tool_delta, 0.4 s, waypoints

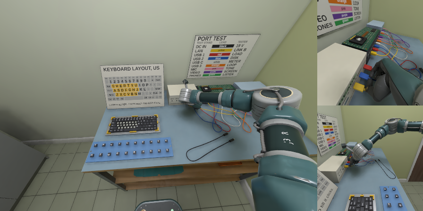R 235 533 548, -7 88 47, 100 3 8, 0, tips 17 37 106, 19 56 107, 6 43 74, -10 40 66, -22 39 59. Base. Head -4 45. Camera 574, 0 71 71, 100 0 0

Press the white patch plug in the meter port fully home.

R501500499500500500500t503499501i500501503m500500500r500500500l501500501 B500500500
